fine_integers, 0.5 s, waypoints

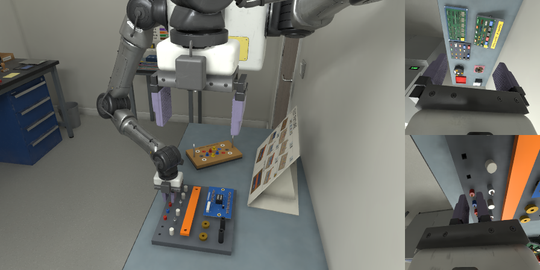R 217 -128 66, 0 0 -100, -8 100 0, 19. L 609 89 607, 0 0 -100, 0 100 0, 94. Base. Camera 948 179 779, -84 -21 -50, -24 97 0
21730,-12849,6571,1313,-31381,17,1857,60890,8949,60654,-19,31410,0,9400,0,0,0

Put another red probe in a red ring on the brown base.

21644,-12968,3589,1382,-31375,25,1857,60879,8946,60640,-15,31413,3,9400,5,2,0
